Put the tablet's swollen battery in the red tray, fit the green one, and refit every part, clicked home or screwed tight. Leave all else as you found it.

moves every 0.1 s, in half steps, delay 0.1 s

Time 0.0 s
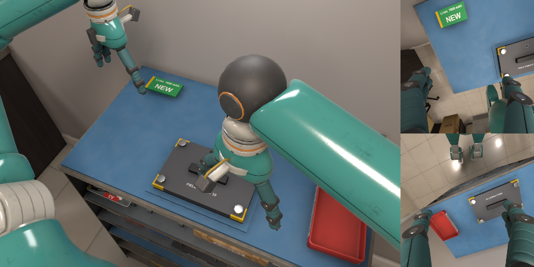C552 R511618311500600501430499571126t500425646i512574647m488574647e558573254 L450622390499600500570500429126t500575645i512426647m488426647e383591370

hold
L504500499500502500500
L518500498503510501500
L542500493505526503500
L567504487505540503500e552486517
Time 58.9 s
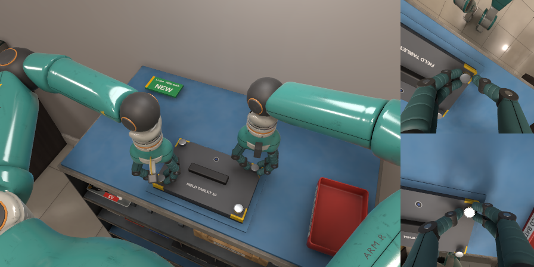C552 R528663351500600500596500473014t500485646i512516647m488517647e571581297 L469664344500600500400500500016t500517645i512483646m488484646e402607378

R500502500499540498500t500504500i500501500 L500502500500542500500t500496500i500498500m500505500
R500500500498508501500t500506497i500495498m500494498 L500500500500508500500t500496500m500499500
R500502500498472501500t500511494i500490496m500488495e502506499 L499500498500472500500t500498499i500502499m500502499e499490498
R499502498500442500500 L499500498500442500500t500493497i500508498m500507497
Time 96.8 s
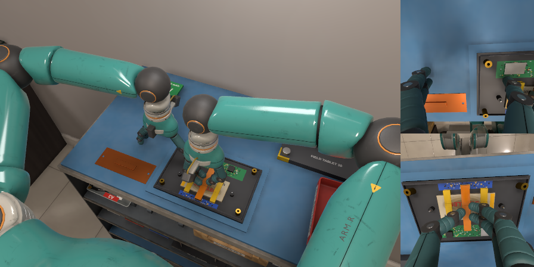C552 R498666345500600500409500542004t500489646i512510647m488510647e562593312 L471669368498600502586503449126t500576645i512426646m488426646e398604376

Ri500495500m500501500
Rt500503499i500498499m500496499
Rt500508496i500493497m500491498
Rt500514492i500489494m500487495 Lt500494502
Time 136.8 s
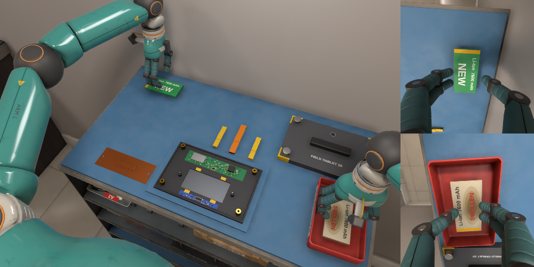C552 R572666320499600500407499537037t500476646i512529647m488529647e596600250 L466662430500600499542501591051t500535645i512467646m488467647e412605378

R500504500
hold
R500502500
hold
L502502499
Rt500505498i500495499m500495499 L503512497
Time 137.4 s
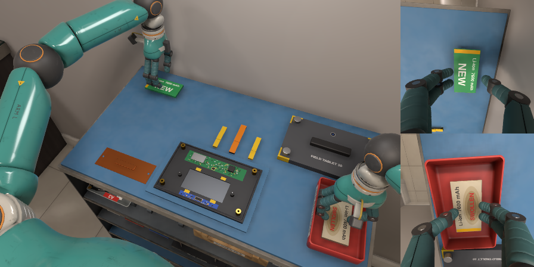C552 R572667320499600500407499537036t500475646i512529646m488529647e596601250 L466662430500600499542501591051t500535645i512467646m488467647e412605378

R500500500t500498499i500499500m500499500 L505524496
Rt500493500i500502500m500502500 L503526497
Rt500492500i500503500m500503500 L501520497
L500514500
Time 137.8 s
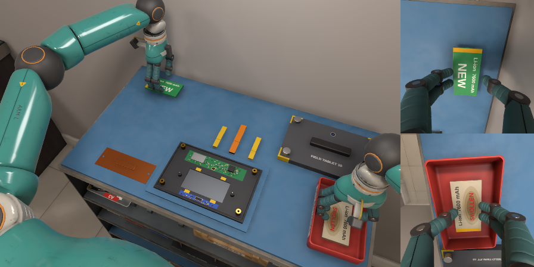C552 R571667320499600500407499537038t500474645i512529646m488529647e596601250 L466666430500600499542501591051t500535645i512467646m488467647e412607378

R500498500 L500508500
R500494500t500499500 L500504500
R500486500 L500502500t500496500i500504500m500504500
R497470503 L500502500t500495500i500505500m500505500
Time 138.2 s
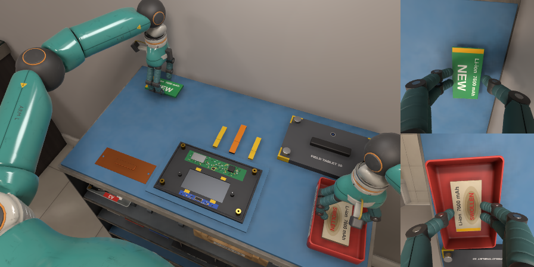C552 R572667320499600500407499537047t500467645i512531646m488532647e596601250 L466668429500600499542501591051t500535645i512467646m488466647e412608378

R491458511t500504500i500496500m500496500 Lt500495500m500501500
R474466536t500512500i500488500m500488500 Lt500499500i500501500m500501500
R453480562501502502500t500512500m500488500e491486575 Lt500497499i500502499m500503499
R437492579501504504500t500512500i500488500m500488500 Lt500494499i500505499m500506499
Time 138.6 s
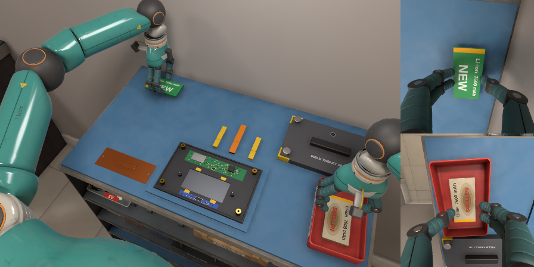C552 R569660323499600500407499537040t500471645i512528646m488528647e595599254 L466668429500600499542501591045t500532646i512470647m488469647e412608378

R430498588t500512500i500488500m500488500
R428502591501502502500t500503499i500498499m500498499 Lt500494499
R428502591501502504500t500506498i500495499m500495499e462496603 Lt500494499i500505500m500505500
R428502591503504503500t500501500i500499500m500499500 Lt500495499i500505500m500505500
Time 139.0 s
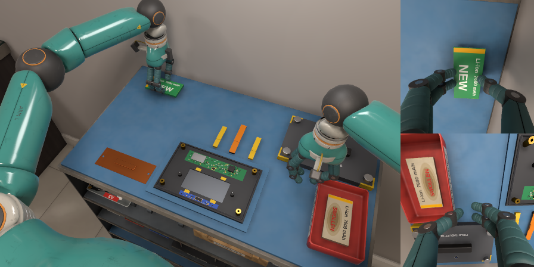C552 R554658342497600500408497539013t500485645i512515646m488515647e590598277 L466668429500600499542501591037t500527645i512472646m488472646e412608378

R428500591503504503500t500504500i500497500m500497500 Lt500494499i500506499m500506499
R433502585t500505499i500496499m500495499
R441502576503502501500t500499500i500501500m500500501
R455502557503502501500t500501500i500498500m500498500e456500552
